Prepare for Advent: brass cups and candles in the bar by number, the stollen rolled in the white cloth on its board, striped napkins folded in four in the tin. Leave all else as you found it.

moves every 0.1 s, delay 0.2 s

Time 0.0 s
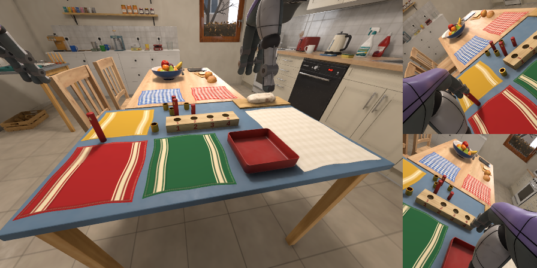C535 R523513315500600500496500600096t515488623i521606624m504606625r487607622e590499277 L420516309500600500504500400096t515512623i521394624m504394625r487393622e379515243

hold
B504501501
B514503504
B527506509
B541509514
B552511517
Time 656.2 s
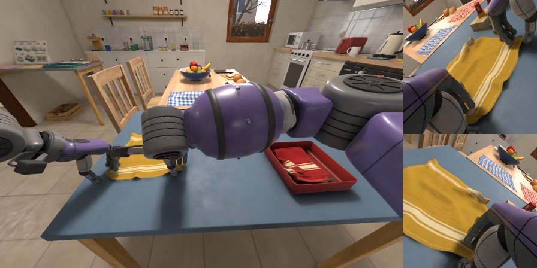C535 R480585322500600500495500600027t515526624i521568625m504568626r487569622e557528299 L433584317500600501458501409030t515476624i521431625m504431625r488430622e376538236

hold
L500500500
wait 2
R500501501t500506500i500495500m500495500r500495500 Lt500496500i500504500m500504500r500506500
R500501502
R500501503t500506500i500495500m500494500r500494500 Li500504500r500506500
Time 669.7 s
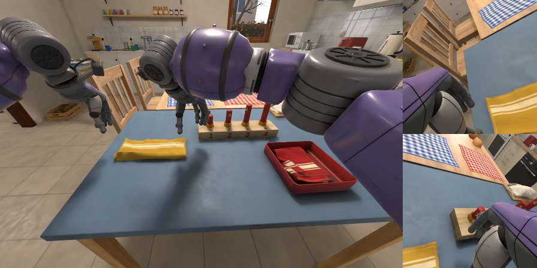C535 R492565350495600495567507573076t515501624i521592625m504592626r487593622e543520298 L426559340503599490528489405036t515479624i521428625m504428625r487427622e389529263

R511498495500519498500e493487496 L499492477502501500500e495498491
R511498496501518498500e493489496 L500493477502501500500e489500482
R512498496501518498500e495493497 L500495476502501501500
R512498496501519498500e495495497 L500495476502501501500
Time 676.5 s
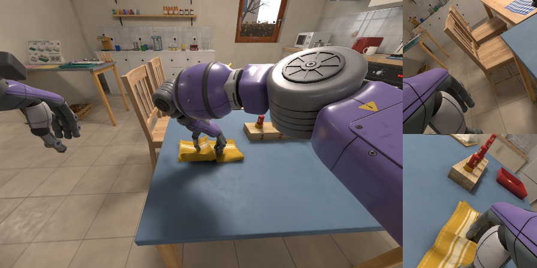C535 R504580344500600500600500506036t516525623i521574625m504579624r487578622e536516297 L426545310500600500526500404036t515479624i521428625m504428625r487427622e378524240

Rt500500501i500496500m500494500r500492500
Rt499495502i500499501r500493500
Rm500497501r500495500
Rt499496501r500496500
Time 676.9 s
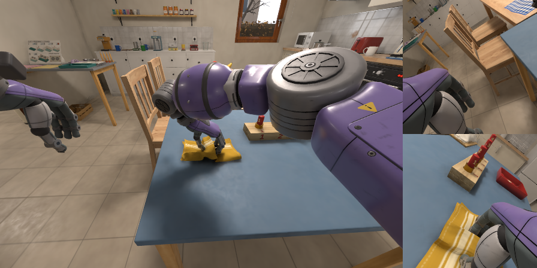C535 R505580343501600500600499506023t516531622i521568624m504572624r487569622e536516297 L426545310500600500526500404036t515479624i521428625m504428625r487427622e378523240

Rt500497501r500497500
Rm500498500
hold
Rt500504500i500496500m500497500r500499500
Rt501511497i500492498m500495499
Rt501516496i500490498m500494499r500499500
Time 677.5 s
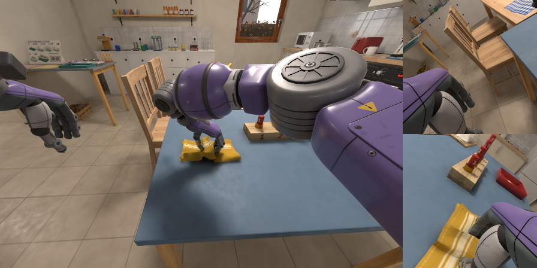C535 R505580344501600500600499506025t515529623i521568625m504570625r487565622e536516297 L426545310500600500526500404036t515479624i521428625m504428625r487427622e378524240

Rt501513496i500492498m500494499r500497500
Rt500505499i500497500
Rt500499501r500496500
Rt500496502i500500501m500500501
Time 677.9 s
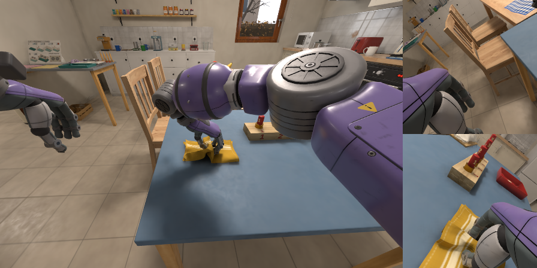C535 R504580343501600500600499506005t516541620i521559623m504563624r487563622e536516297 L426545310500600500526500404036t515479624i521428625m504428625r487427622e378524240

Rt500495502i500501501r500497500
Rt499495502m500500501
Rr500498500
Rt500502500i500498500m500498500
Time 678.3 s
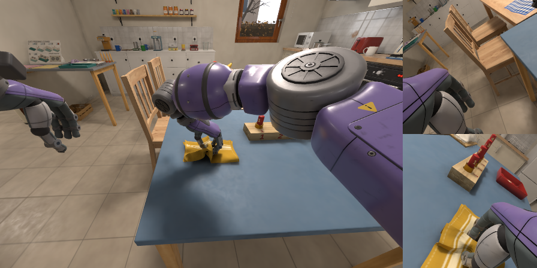C535 R504580344501600500600499506009t516537623i521559624m504562625r487558622e536516297 L426545310500600500526500404036t515479624i521428625m504428625r487427622e378524240

R500500500t501509497i500495498m500497499r500498500
R500499500t501512496i499493498m501496499
Rm501496499
R500499500r500499500
R500499500t501508497i500494498r500499500
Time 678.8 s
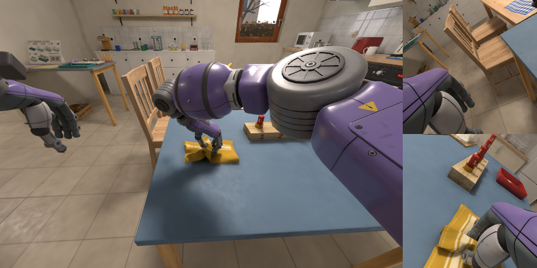C535 R504580343501600500600499506001t516542622i520557624m504559624r487557622e536516297 L426545310500600500526500404036t515479624i521428625m504428625r487427622e378523240

Rm500498499r500498500
R500499500t501509497m500497499
Ri500493498
hold
Rr500499500
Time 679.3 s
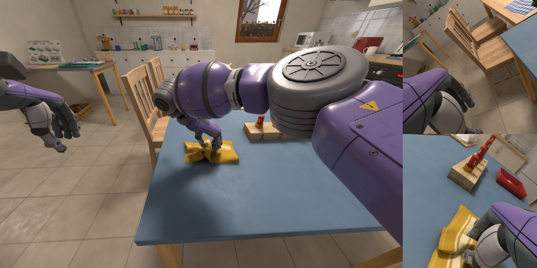C535 R504579343501600500600499506000t516542622i521557624m505558624r487555622e536516297 L426545310500600500526500404036t515479624i521428625m504428625r487427622e378523240

Rt501509497
Rm500497499
R500499500t501510496
R500497500i499492497
R500494500r500499500
R500492500
R500490500
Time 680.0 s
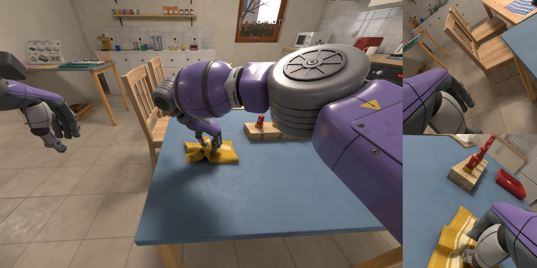C535 R504578343501600500600499506000t516542622i521557624m504557624r487554622e536515296 L426545310500600500526500404036t515479624i521428625m504428625r487427622e378523240

R500487500m500497499
R500485500
R500484500
R500483500
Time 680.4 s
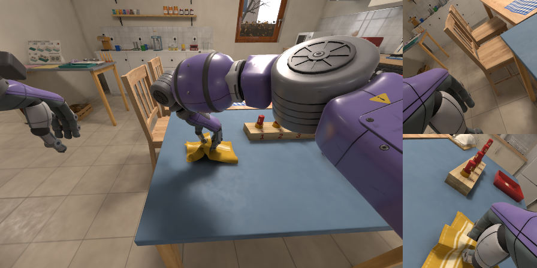C535 R504573343501600500600499506000t516542622i520557624m504557624r487553622e536513296 L426545310500600500526500404036t515479624i521428625m504428625r487427622e378523239

R500481499
R500480497
R500481496
R501481495
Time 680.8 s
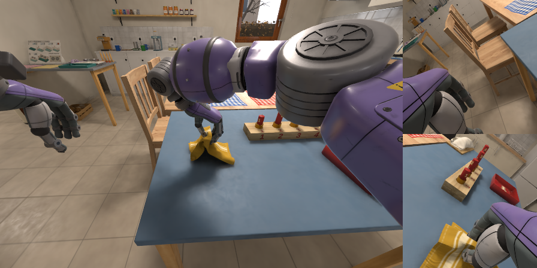C535 R504566343501600500600499506000t516542622i520557624m504557624r487553622e536509295 L426545310500600500526500404036t515479624i521428625m504428625r487427622e378523239

R501481493
R500482492
R500483491
R500486491
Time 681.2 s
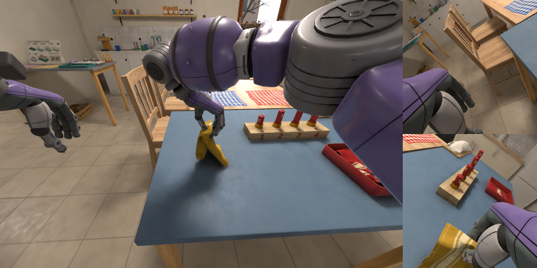C535 R505558340501600500600499506000t516542622i520557624m504557624r487553622e538504293 L426545310500600500526500404036t515479624i521428625m504428625r487427622e378523239

R501490492
R501495494
Re501495498
hold
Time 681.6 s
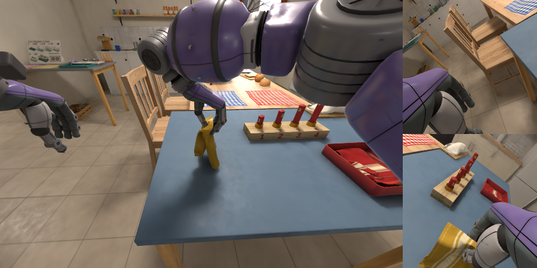C535 R505553337501600500600499506000t516542622i520557624m504557624r487553622e540501293 L426545310500600500526500404036t515479624i521428625m504428625r487427622e378524240

hold
hold
hold
hold
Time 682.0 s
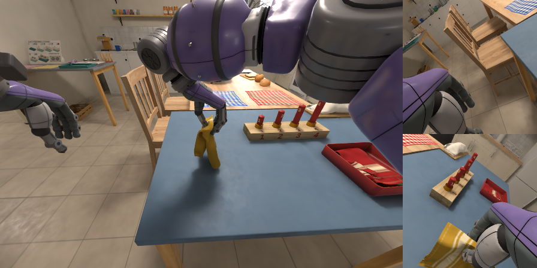C535 R505554337501600500600499506000t516542622i520557624m504557624r487553622e539501292 L426546310500600500526500404036t515479624i521428625m504428625r487427622e378524240

hold
hold
hold
hold
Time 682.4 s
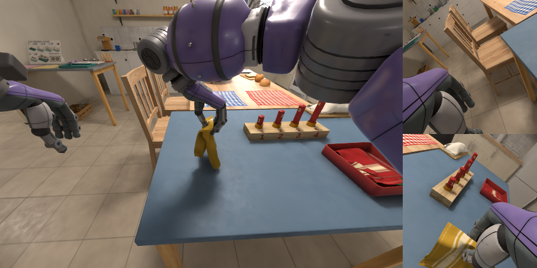C535 R505554337501600500600499506000t516542622i520557624m504557624r487553622e539501292 L426546310500600500526500404036t515479624i521428625m504428625r487427622e378524239

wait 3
R501500497
R501500493
R502499489500500501500
R504499485499500502500
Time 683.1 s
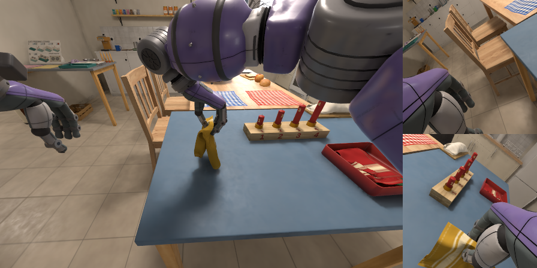C535 R505554336501600500600499506000t516542622i520557624m504557624r487553622e540500292 L426546310500600500526500404036t515479624i521428625m504428625r487427622e378524239

R506500482499500503500
R507501479500500504500
R509504480500500504500m500497499
R513507482499500505500
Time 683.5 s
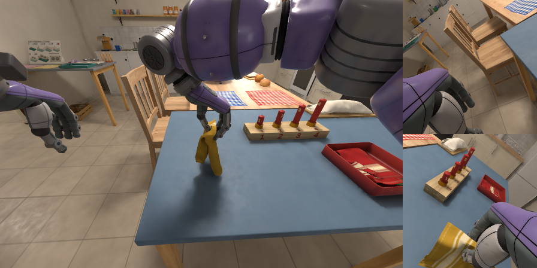C535 R507554329497600500600503506000t516542622i520557624m504557624r487553622e548498292 L426546310500600500526500404036t515479624i521428625m504428625r487427622e378524239

R517510487499500506500
R519512492499500506500
R520514496499500506500
R520515498499500506500m500497499
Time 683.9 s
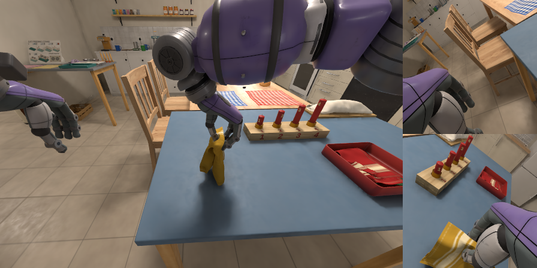C535 R513557323489599500599511506000t516542622i520557624m504557624r487553622e560499291 L426546310500600500526500404036t515479624i521428625m504428625r487427622e378524239

R520514499499500505500e525505496
R520514500500500505500
R520514501500500505500
R520515501500500505500
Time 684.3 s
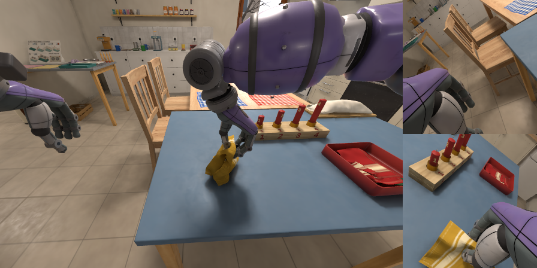C535 R521563322482598499598518506000t516542622i520557624m504557624r487553622e570501290 L425546310500600500526500404036t515479624i521428625m504428625r487427622e378524239

R521514501499500504500
R521512501499500504500
R522510501500500504500
R522509501500500503500
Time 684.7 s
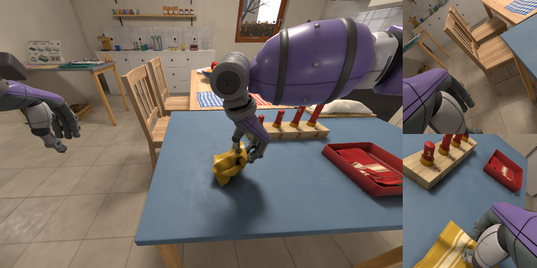C535 R529569323475597498597525506000t516542622i520557624m504557624r487553622e581505287 L426546310500600500526500404036t515479624i521428625m504428625r487427622e378524239

R522508501500500502500
R519506502500500502500
R517504501500500502500
R514503500
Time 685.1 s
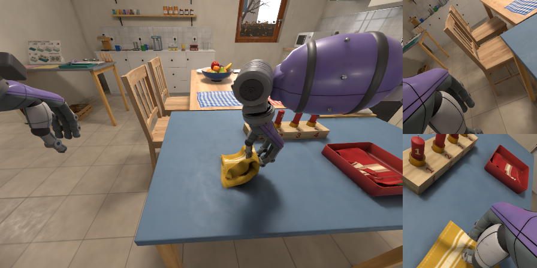C535 R537572324471596498596529506000t516542622i520557624m504557624r487553622e589508284 L425546310500600500526500404036t515479624i521428625m504428625r487427622e378524239

R510502500500500501500
R507502501
hold
hold
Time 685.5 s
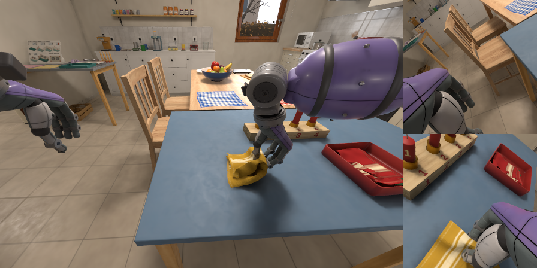C535 R542573324470595498595531506000t516542622i520557624m504557624r487553622e593510281 L425546310500600500526500404036t515479624i521428625m504428625r487427622e378524239

hold
R501496500e501496498
R503492500e502493496
R505488500
R505487500
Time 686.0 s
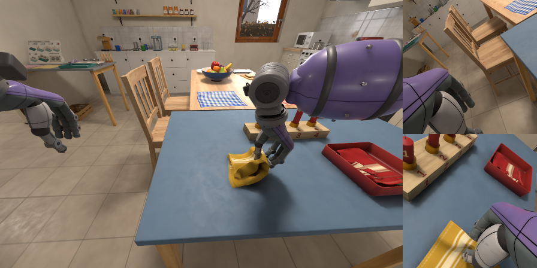C535 R543572324470595498595530506000t516542622i520557624m504557624r487553622e594509281 L426545310500600500526500404036t515479624i521428625m504428625r487427622e378523239

R505488500
R503491500
hold
hold
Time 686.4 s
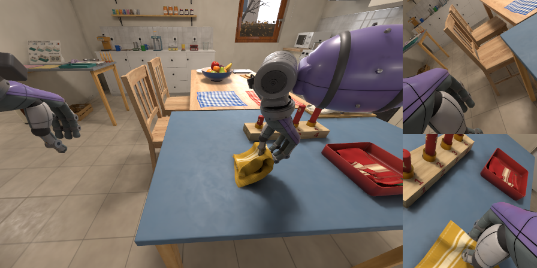C535 R545567324470595498595530506000t516542622i520557624m504557624r487553622e595507279 L426546310500600500526500404036t515479624i521428625m504428625r487427622e378524239

R501500500
hold
hold
B500497500
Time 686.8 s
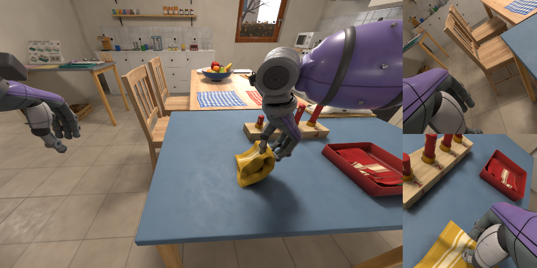C535 R545567324470595498595530506000t516542622i520557624m504557624r487553622e595507279 L426546310500600500526500404036t515479624i521428625m504428625r487427622e378524239

B499492500
B499486500
B498480500
B498474500
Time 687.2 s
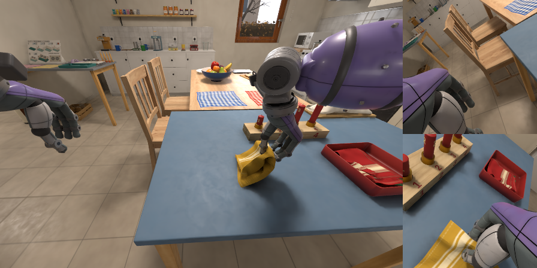C535 R546567324470595498595530506000t516542622i520557624m504557624r487553622e598507279 L427546310500600500526500404036t515479624i521428625m504428625r487427622e381524239

B497470500
B497466500
B497464500
R500500500 B497463500
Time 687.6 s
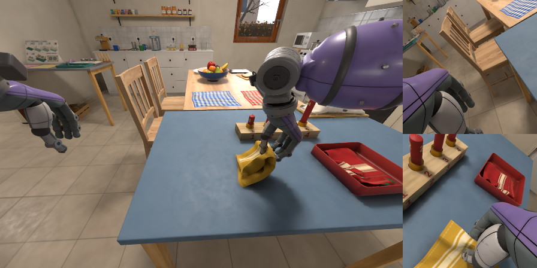C535 R549567324470595498595530505000t516542622i520557624m504557624r487553622e600508279 L429547311500600500526500403036t515479624i521428625m504428625r487427622e383524241

B496462500
B496462499
B497464499
B497466500
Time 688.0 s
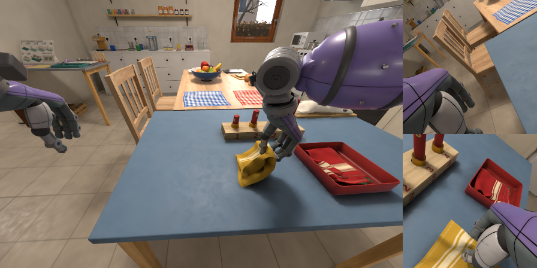C534 R555567325470595498595530505000t516542622i520557624m504557624r487553622e606507279 L435546312500600500525500403036t515479624i521428625m504428625r487427622e389524242

B497469500
B498472500
B498477500
B499483500
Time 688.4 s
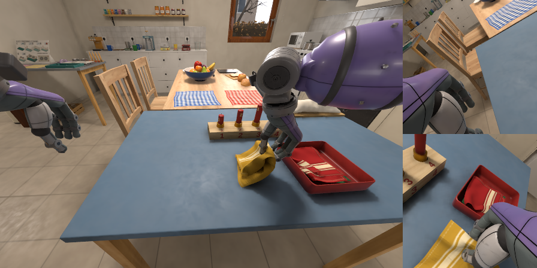C535 R548569323470595499595531505000t516542622i520557624m504557624r487553622e599510277 L429548311500600500525500403036t515479624i521428625m504428625r487427622e382526241

B499489500
hold
hold
hold
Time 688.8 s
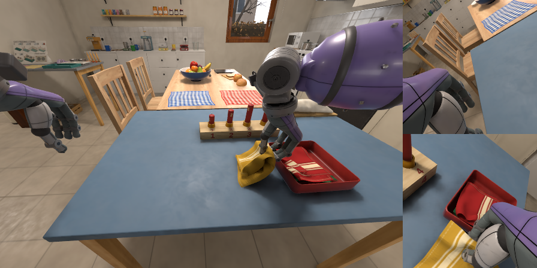C534 R547566325469595499595531505000t516542622i520557624m504557624r487553622e597507279 L428545313500600500525500403036t515479624i521428625m504428625r487427622e380523243

R501497500
R504495500
R506491501
R508489501
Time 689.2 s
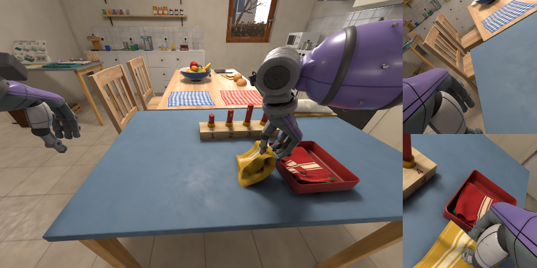C534 R547565325470595499595530505000t516542622i520557624m504557624r487553622e597506279 L427545313500600500525500403036t515479624i521428625m504428625r487427622e379523243

R510486501
R514485501
R517487502
R519491502
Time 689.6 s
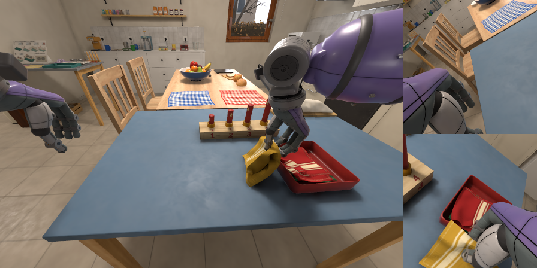C534 R551561325470595499595531505000t516542622i520557624m504557624r487553622e599505276 L427545313500600500525500403036t515479624i521428625m504428625r487427622e379523243

R521494502
R521496501
R522498501500500501500
R521500502
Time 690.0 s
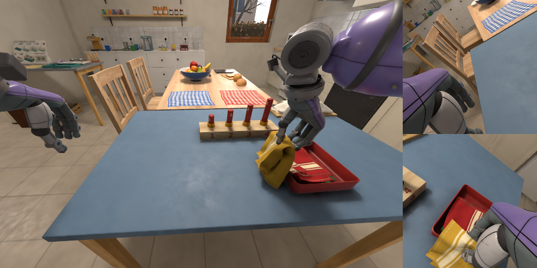C534 R559557326469595499595531505000t516542622i520557624m504557624r487553622e603506272 L427545313500600500525500403036t515479624i521428625m504428625r487427622e379523243

R522501502500500501500
R522503501500500501500e510502489
R522504501500500502500e510503489
R521505501
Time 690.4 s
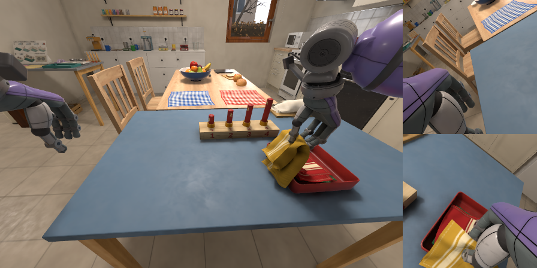C534 R567557326468595498595532505000t516542622i520557624m504557624r487553622e608508268 L427545313500600500525500403036t515479624i521428625m504428625r487427622e379523243

R521507501500500501500
R520508501500500502500
R519508501e509514493
R517508501500500502500e508514494
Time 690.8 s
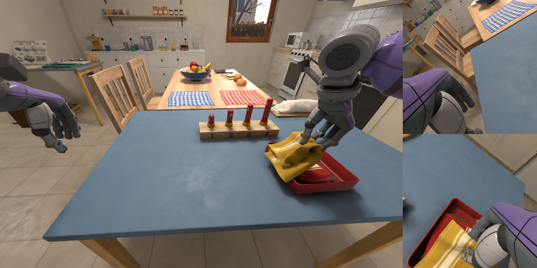C534 R576559327466594498594534505000t516542622i520557624m504557624r487553622e612511264 L427545313500600500525500403036t515479624i521428625m504428625r487427622e379523243

R515508501
R512506501500501501500
R508505500
R505503500
